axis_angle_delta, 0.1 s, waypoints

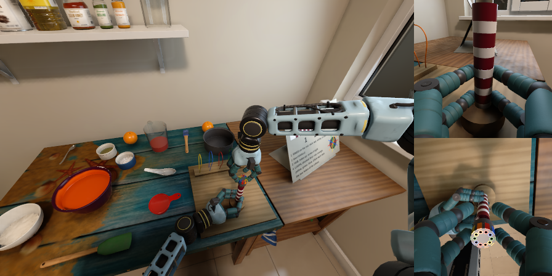R 430 -212 944, 0 0 -100, -14 -99 0, 20, tips 19 -18 131, 19 18 131, -19 20 132, -19 -20 131. L 411 -205 820, 31 -95 -1, -95 -31 0, 14, tips 18 16 130, 19 -14 130, -19 -15 130, -19 15 130. Base. Camera 135 -20 1389, 74 -17 -64, -22 -97 0

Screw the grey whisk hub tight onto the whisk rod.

right position: 0.0 -0.3 -0.1; rotation: 0.00 0.00 -1.00 11.3; gripper: 2.0; index: 0.0 0.1 0.0; middle: 0.0 -1.9 -0.7; ring: 0.0 1.9 -0.7
left position: 0.0 0.1 -0.3; rotation: 0.92 0.31 0.24 0.4; gripper: 0.1; thumb: 0.0 -3.6 -2.3; index: 0.0 5.0 -5.5; middle: 0.0 5.0 -5.5; ring: 0.0 -5.1 -5.4
base: 0.0 0.0 0.0
